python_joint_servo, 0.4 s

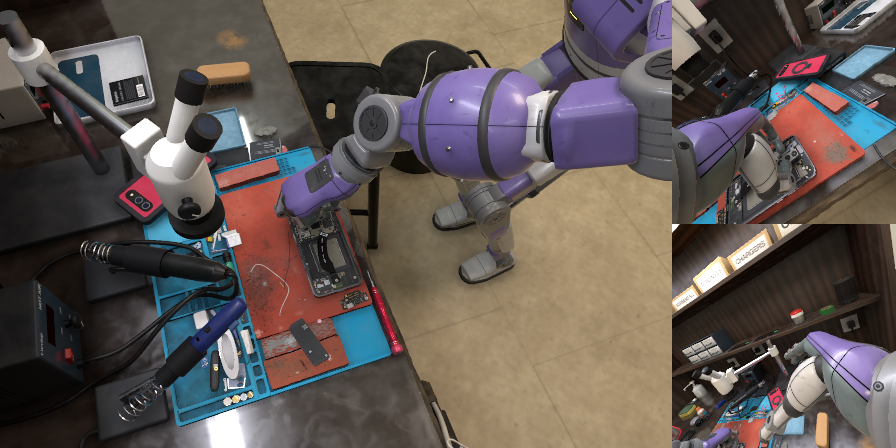R joints 83 52 -10 120 -105 67 -106, 547 -156 328, 21 85 -47, 98 -17 13, 96, tips 15 -12 123, 21 106 124, 4 106 125, -13 107 122. L joints -32 133 46 106 59 -42 73, 589 210 22, -3 0 -100, -100 6 3, 6, tips 18 -32 107, 18 -61 108, 6 -44 63, -10 -43 56. Torso joints 281. Camera 692 598 676, -18 -48 -86, -95 32 1
right.servo_j([1.451, 0.903, -0.178, 2.096, -1.837, 1.177, -1.854])
right.gripper.move(0.096)
right.move_thumb(0.015, -0.012, 0.123)
right.move_index(0.021, 0.106, 0.124)
right.move_middle(0.004, 0.106, 0.125)
right.move_ring(-0.013, 0.107, 0.122)
left.servo_j([-0.552, 2.317, 0.797, 1.851, 1.032, -0.727, 1.273])
left.gripper.move(0.006)
left.move_thumb(0.018, -0.032, 0.107)
left.move_index(0.018, -0.061, 0.108)
left.move_middle(0.006, -0.044, 0.063)
left.move_ring(-0.010, -0.043, 0.056)
torso.move(0.281)

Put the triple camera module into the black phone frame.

left.servo_j([-0.572, 2.317, 0.795, 1.834, 1.035, -0.708, 1.277])
left.gripper.move(0.000)
left.move_thumb(0.018, -0.035, 0.104)
left.move_index(0.019, -0.055, 0.106)
left.move_ring(-0.010, -0.042, 0.056)
